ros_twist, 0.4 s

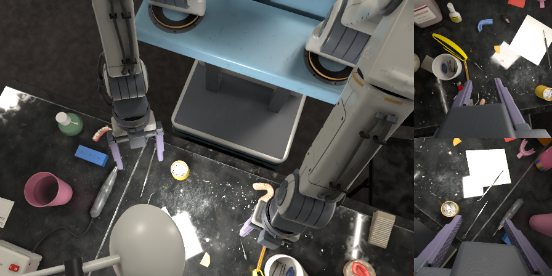R 625 -146 147, 38 7 -92, 56 -81 17, 80. L 696 148 179, 27 -7 -96, -8 -100 5, 41. Camera 713 50 877, -25 -9 -96, -34 94 0

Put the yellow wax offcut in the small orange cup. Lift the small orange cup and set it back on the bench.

right_twist: {linear: {x: -0.001, y: 0.041, z: -0.076}, angular: {x: 0.30, y: -0.10, z: 0.55}}
right_gripper: {position: 0.080}
left_twist: {linear: {x: 0.081, y: -0.063, z: -0.112}, angular: {x: 0.00, y: -0.21, z: -0.03}}
left_gripper: {position: 0.041}
